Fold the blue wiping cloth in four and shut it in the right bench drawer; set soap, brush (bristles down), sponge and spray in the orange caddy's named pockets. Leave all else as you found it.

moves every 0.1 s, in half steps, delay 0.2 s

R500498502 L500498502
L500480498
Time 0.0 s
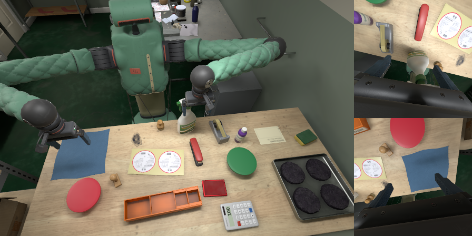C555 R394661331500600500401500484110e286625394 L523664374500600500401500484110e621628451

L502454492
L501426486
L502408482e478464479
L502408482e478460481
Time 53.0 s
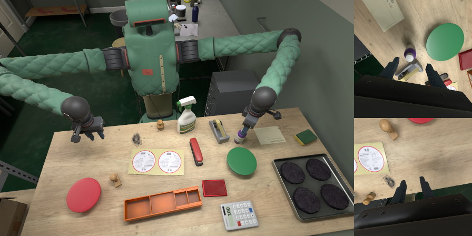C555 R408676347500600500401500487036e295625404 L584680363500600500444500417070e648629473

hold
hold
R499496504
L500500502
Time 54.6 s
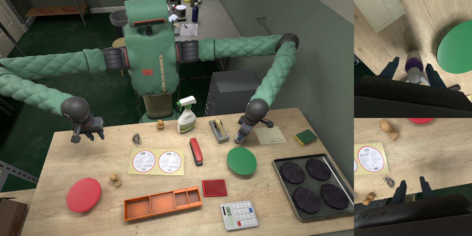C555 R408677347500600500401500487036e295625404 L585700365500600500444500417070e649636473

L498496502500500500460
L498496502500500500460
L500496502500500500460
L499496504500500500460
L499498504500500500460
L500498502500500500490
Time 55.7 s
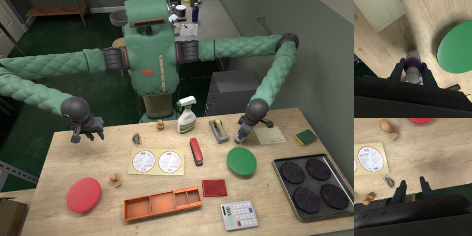C555 R408677347500600500401500487036e295625404 L585699365500600501444500417042e649636473

L493404496e488462487
L478404481e479452465
L455426455e468446431
L437456433e457444407
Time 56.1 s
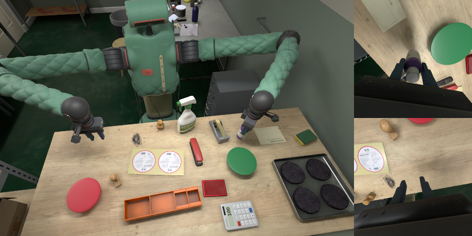C555 R408676347500600500401500487036e295625404 L583682363500600500443500418042e647629472

L427480420e451452395
L426494418e448460394
L425496422e443464397
L425496424e440470399
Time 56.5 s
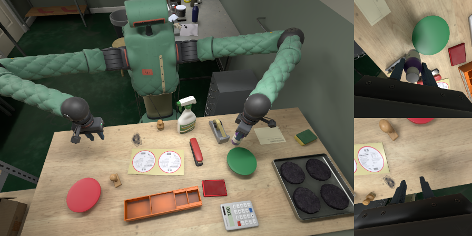C555 R408677347500600500401500487036e295625403 L569676347500600501444501417042e638619452

L427496422e436478400
L427496420e434484401
L427498420e429488402
L427498420e427492404
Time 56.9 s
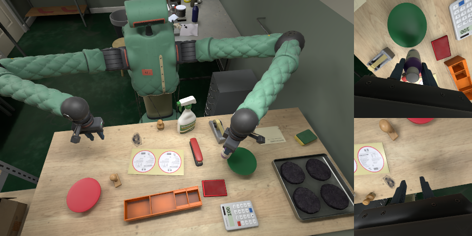C555 R408677347500600500401500487036e295625404 L555676332500600501443501417042e629614438

L427498420e422494407
L427500420
L429504423
L431510423
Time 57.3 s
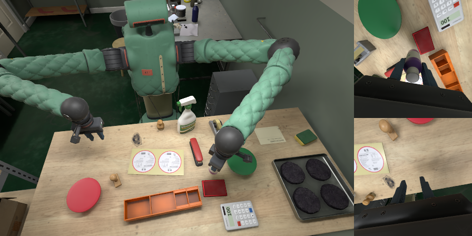C555 R408677347500600500401500487036e295625404 L537677311500600501444501417042e610610415

L433514424e416518418
L443518434e421518429
L452516446
L472512467
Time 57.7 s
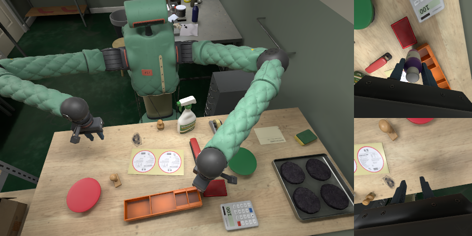C555 R408677347500600500401500487036e295625404 L523680296500600501443501418042e598612403

L490502488
L500498500
hold
hold
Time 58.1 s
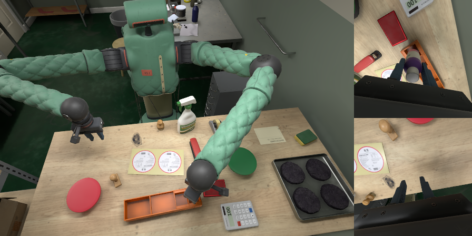C555 R408677347500600500401500487036e295625404 L518682290500600501444501417042e589613395

hold
hold
hold
L505496503
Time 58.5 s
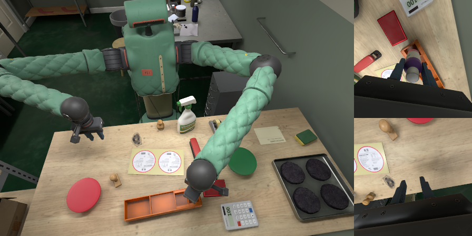C555 R408677347500600500401500487036e295625404 L517682290500600501443500418042e589614395

L507496504
hold
hold
hold
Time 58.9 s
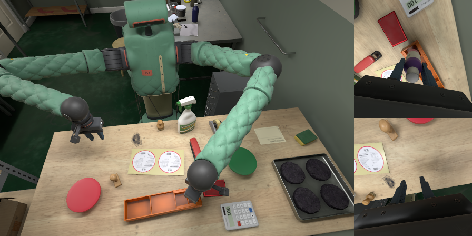C555 R408677347500600500401500487036e295625404 L518682290500600500443500418042e589614395

L503514505
L503532507
L503542505
L503540503
L502540502
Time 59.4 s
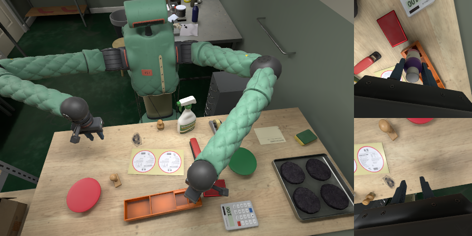C555 R408677347500600500401500487036e295625404 L518686291500600501443501418042e590615395

L501538504e489524483
L501528504
L502518502
L502508502
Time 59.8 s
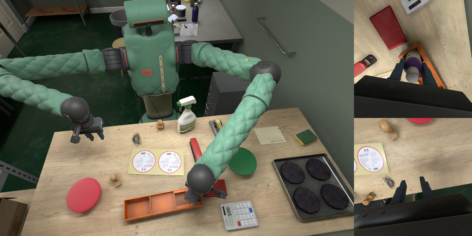C555 R408677347500600500401500487036e295625404 L518696291500600501443501418042e591619394

hold
hold
R523502515500506500526 L503500503500500500522
R548508531500512500500 L502496502
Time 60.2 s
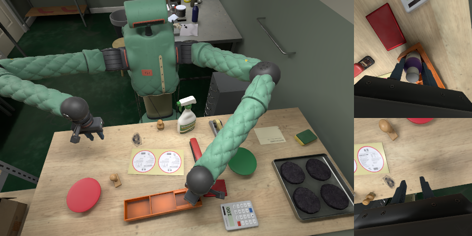C555 R408677347500600500401500487036e295625404 L518698291500600500443500418042e591620393

R571514542500516500500e542474458 L503474503
R581516549500518500500e552468452 L503446503
R587518552498520500500e561468448 L506422501
R588520554500520500500e565470445 L511420496498498500500
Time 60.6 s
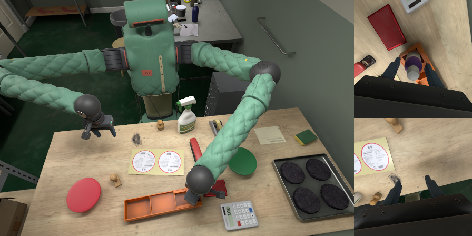C555 R421680355499600500400499498062e303620397 L519693291500600501443501418064e590618394

R588520554500520498500e572470444 L543446481500494500500
R588520554500520498500e576470445 L578482464500488500500
R591520553500522500500e584470443 L598502454500484500500
R593520553500522500500e593472443 L601506453500484500500
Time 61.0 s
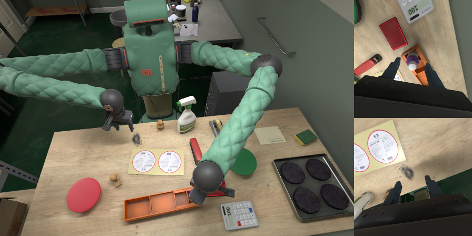C555 R440685366500600500401500513062e317612387 L527683286500600500447500415064e591615396

R590518555500520498500e593472449 L601504461500486500500
R584518555500520498500e594474453 L600502473498486500500
R584518555500520498500e601476453 L607502491498484500500
R581516551500520498500e602484457 L605504507498484500500
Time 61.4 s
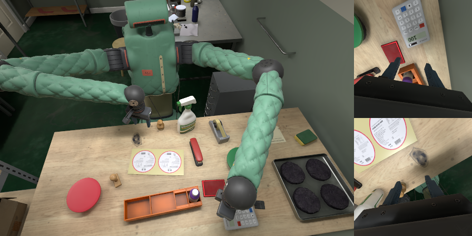C555 R459690377499600500404499529062e338604376 L549684277500600501458500409064e594619396

R569514542500516498500e585490466 L604504521498484500500
R550512532500512498500e565496475 L601502535500484500500
R527504518 L599500544500484500500
R508500510 L596502548500484498500
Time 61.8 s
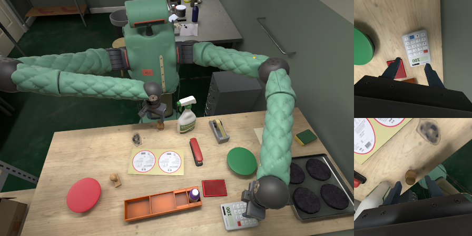C555 R474694386500600500408500540062e356598370 L572686280499600500469500405064e605621404

R497498503500500500500 L594502549500486498500
L592500549500486500500e539512535
L596502548500486500500e537510537
L594502547500486500500
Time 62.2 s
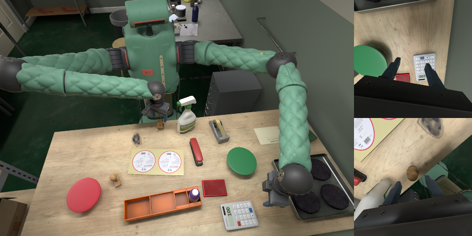C555 R475694387500600500409500541062e357598370 L593687291500600500480500402064e617622416

L596502550500484500500
L597502550500484498500
L594502549500486498500e526516530
L594502549500486500500e524514530
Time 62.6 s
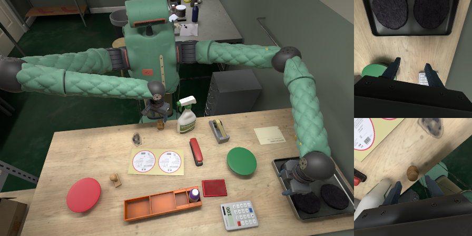C555 R476694387500600500409500541062e358598370 L612688300499600500489499401064e625624425

L594500547500486500500
L596500548500484500500
L594502549500484500500
L596502550500486498500e518516522
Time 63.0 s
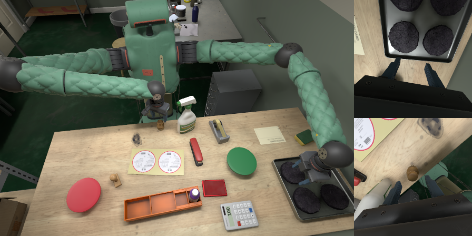C555 R475694387500600500409500541062e357598370 L635690311499600500502500400064e635627439

L596502550500486498500e516516522
L591500553500484500500e522536523
L587504562500484500500e526544530
L579510569500484498500e523530536
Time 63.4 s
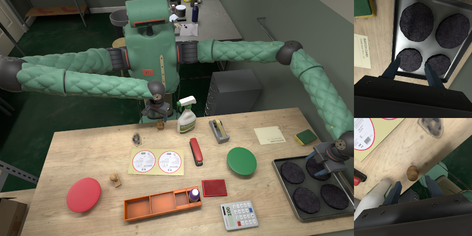C555 R475694387500600500409500541062e357598370 L656691322500600500513500401064e641632449

L566510580500484498500
L550512589500484500500
L538516598500484500500
L527518600500486500500
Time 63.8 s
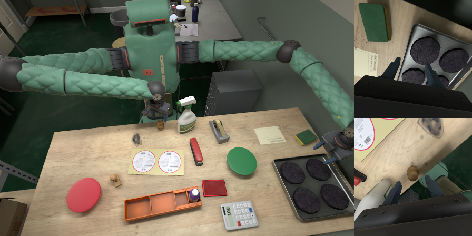C555 R475694387500600500409500541062e357599370 L672694338500600500525500403064e648638464

L521520601500486500500
L518520596502486500500e517532573
L512514583502488500500e511528560
L509510563502492500500e507524544
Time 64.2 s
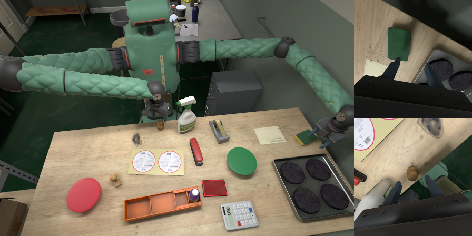C555 R475694387500600500409500541062e357599370 L676699357500600499534499406064e652644480

L504506538500496500500e503510515
L501500515500498500500e499498494
Le499498485
hold
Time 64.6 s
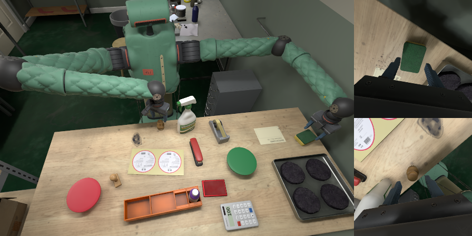C555 R475694387500600500409500541062e356599370 L679701368500600500539500408064e654650493

hold
hold
hold
hold
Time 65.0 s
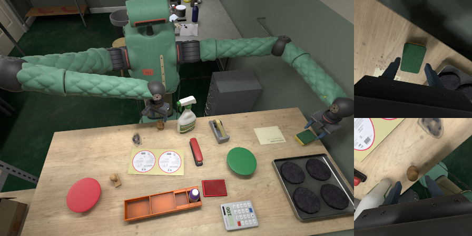C555 R475694387500600500409500541062e357599370 L679701368500600500539500408064e654650493

L494494501
R496496501 L492494500
L492494500
R495498503
hold
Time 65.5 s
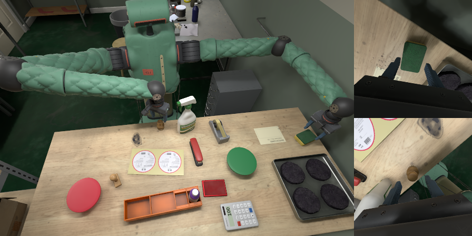C555 R475694387500600500409500541062e356599370 L678701368500600500539500408064e654650493

hold
R498518500
R497540497
R497548497
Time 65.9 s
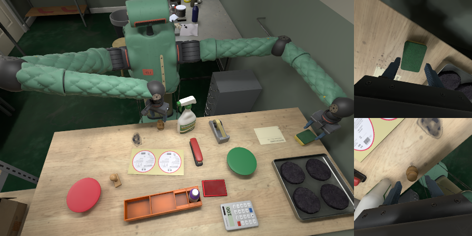C555 R475695387500600500409500541062e357600369 L678701368500600500539500408064e654650493

R498544500e519522480
R498526502
R497508503
hold
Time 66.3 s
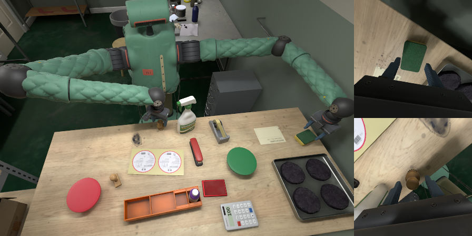C555 R475705386500600500409499541062e359604366 L678701367500600500539500408064e654650493

R498498502 L498494502
hold
hold
R498498502500500500460
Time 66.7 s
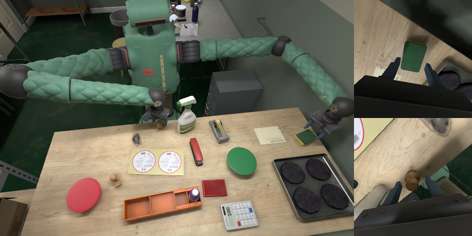C555 R475705386500600500409500541062e359604366 L678701368500600500539500408064e654650493

R498498502500500500460
R498496502500500500460
R498496502498500498460
R498498502498500498469
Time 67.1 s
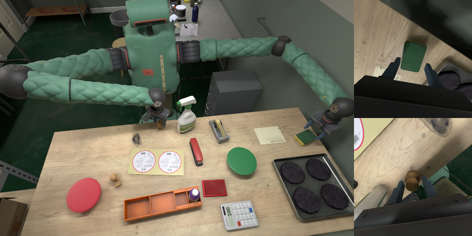C555 R475705386499600500409499541031e359604366 L678701368500600500539500408064e654650493

R498498502500500500500
R498494502
R498472502
R497448495500504500500
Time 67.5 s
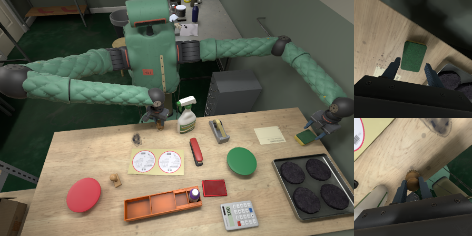C555 R475705386500600500409500541030e358604366 L678701368500600500539500408064e654650493

R490432471500510500500e479480520
R483428445500516500500e471482522
R479428430500522500500e469488520
R478430423500524500500e474492517
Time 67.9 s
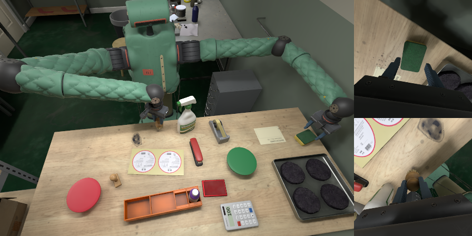C555 R474694382500600500411500545030e355601369 L678701368500600500539500408064e654650493

R483436418500524500500e483492513
R489442412500526500500e499494506
R498452407498526500500e515496495
R507462403498526500500e527500488
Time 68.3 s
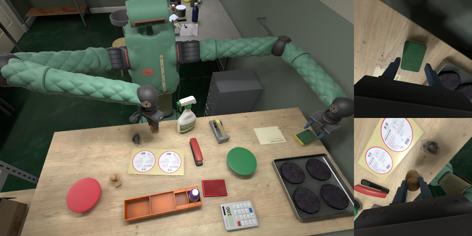C555 R470679362500600501422500563030e347597375 L678701368500600500539500408064e654650493

R516476401498524500500e542502478
R522488398498524500500e554508471
R526494399498524502500e560508468
R528498400498524500500e567512466
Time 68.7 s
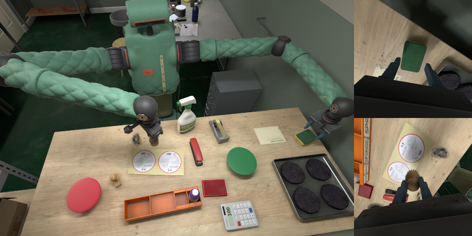C555 R473673343500600501433500574030e350597374 L678701368500600500539500408064e654650493

R532500403498524500500e569516464
R533504405498524500500e576518463
R539510408498524500500e584522463
R546518412498524500500e591528461
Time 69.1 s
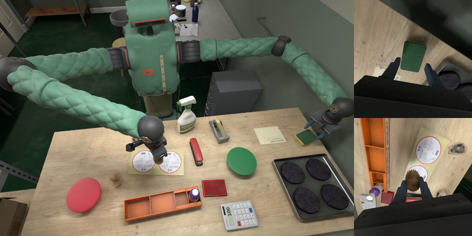C555 R479673321500600500448500585030e361598369 L678701367500600500539500408064e654650493

R555526418498524500500e597532460
R560534425498524500500e603536461
R564538434498524500500e602542465
R562542442498522500500e601546467
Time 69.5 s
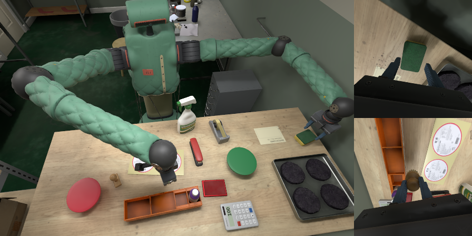C555 R492679300500600501467499594030e381603360 L678701367500600500539500408064e654650493

R555536453498518500500
R540526466498514500500
R522516482498508500500
hold
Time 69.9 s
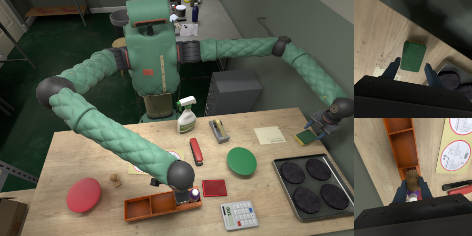C555 R504687289499600501480499598030e397610356 L678701367500600500539500408064e654650493

hold
hold
hold
hold
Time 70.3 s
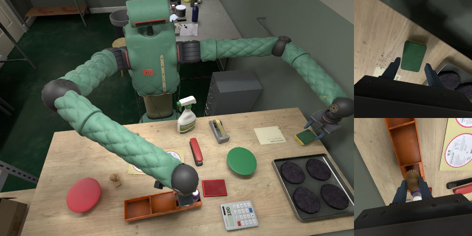C555 R505688288500600500481500598030e398610356 L678701368500600500539500408064e654650493

hold
R496512501
R496526501
R496534501
